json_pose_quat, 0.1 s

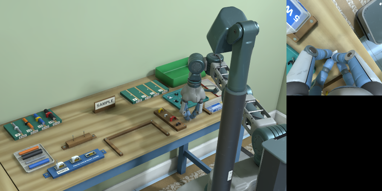R 552 -216 17, 0 0 -100, -16 99 0, 24, tips 0 -20 157, 6 0 156, 0 23 157, -14 0 156. Base. Camera -678 832 1091, 72 -46 -52, -53 -85 3
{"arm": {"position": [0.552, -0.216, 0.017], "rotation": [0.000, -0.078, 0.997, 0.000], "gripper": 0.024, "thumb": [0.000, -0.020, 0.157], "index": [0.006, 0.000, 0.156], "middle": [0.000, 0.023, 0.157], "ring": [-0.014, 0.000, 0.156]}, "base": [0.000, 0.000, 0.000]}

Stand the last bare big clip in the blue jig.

{"arm": {"gripper": 0.009, "thumb": [0.000, -0.019, 0.156], "index": [0.005, 0.000, 0.155], "middle": [0.000, 0.020, 0.156], "ring": [-0.012, 0.000, 0.155]}}
